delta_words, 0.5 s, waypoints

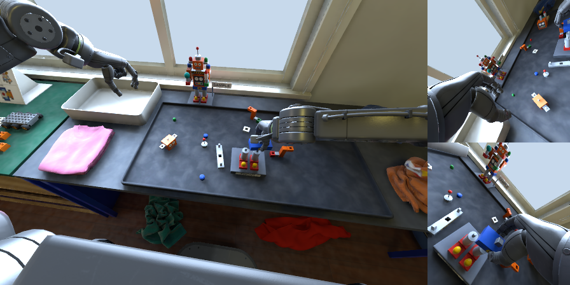R 154 415 320, 1 100 -1, -4 1 100, 33, tips 12 17 104, 20 63 105, 6 63 105, -9 34 48, -18 35 43. L -254 271 411, 1 100 0, -61 1 -79, 36, tips 13 -15 105, 20 -63 106, 5 -64 105, -8 -34 56, -18 -33 50. Base. Camera 553, 0 79 61, 100 0 0

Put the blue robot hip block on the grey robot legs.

R left 22 down 14 away 3 tipaway 1 cw 9 close 15t501517496i499491498m500491497r500501499l501499500 L right 0 tipaway 0t500500500r500500500l500501500 B500500500
